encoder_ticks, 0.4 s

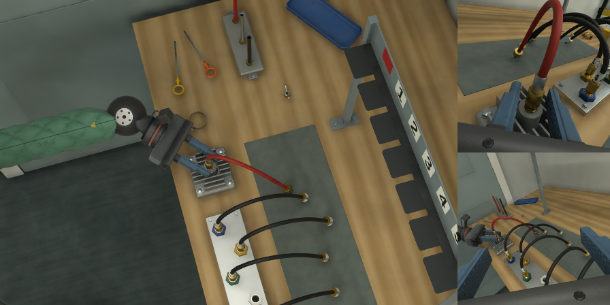R joints 2 20 -20 132 -121 55 -27, 580 3 1074, 43 87 -22, 89 -45 -3, 110. L joints -25 23 19 114 -88 45 -67, 555 425 864, 79 -55 -26, -57 -82 1, 32. Torso joints 828. Camera 580 -157 2430, 1 36 -93, 99 -12 -3
2073,2271,1818,3549,671,2672,1737,110,1762,2308,2261,3345,1042,2561,1281,32,828

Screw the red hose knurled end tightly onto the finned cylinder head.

2074,2271,1817,3549,669,2673,1738,110,1750,2153,2271,3425,651,2393,1574,32,828
